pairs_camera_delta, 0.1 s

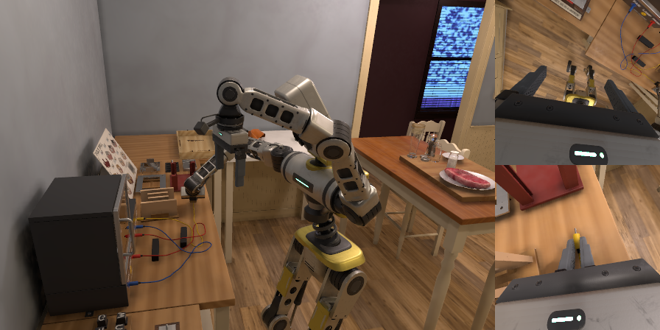R -269 169 1806, -11 39 91, 99 -2 13, 11. L -47 20 932, -3 93 37, -46 -34 82, 110. Base. Camera 858, 3 -93 -37

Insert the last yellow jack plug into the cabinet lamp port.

R: position x=+3 y=-28 z=-26 rotation rx=+0.1 ry=-2.8 rz=-1.1 grip=-10 | L: position x=+0 y=+0 z=+0 | base forward=+0 left=+0 turn_left=+0.0
